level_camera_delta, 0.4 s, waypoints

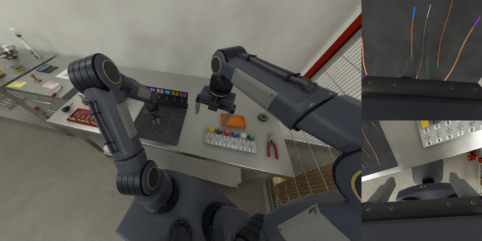R 125 386 311, 0 100 0, 91 0 -42, 110. L -161 653 470, 0 100 0, 99 0 -11, 18. Camera 1546, 0 80 60, 100 0 0

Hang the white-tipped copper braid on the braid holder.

R500500500500500500500 L500503500501499500500
